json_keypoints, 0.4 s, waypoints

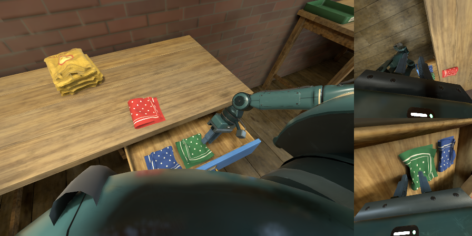R 343 -285 735, -2 57 -82, -1 82 57, 29. L 281 348 1094, 7 -5 -100, 83 -55 9, 29. Base. Head -25 52. Camera 97 -32 1306, 56 -26 -79, -42 -91 0
{"right": {"points": [345.9, -353.1, 833.7, 343.7, -304.8, 721.2, 343.3, -264.7, 749.0]}, "left": {"points": [272.5, 353.7, 1213.4, 301.3, 334.3, 1096.1, 260.9, 360.8, 1091.8]}, "base": [0.0, 0.0, 0.000], "head": [-0.437, 0.906]}

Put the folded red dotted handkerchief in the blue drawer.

{"right": {"points": [345.1, -360.5, 860.3, 343.6, -317.5, 745.7, 343.0, -276.1, 771.6]}}
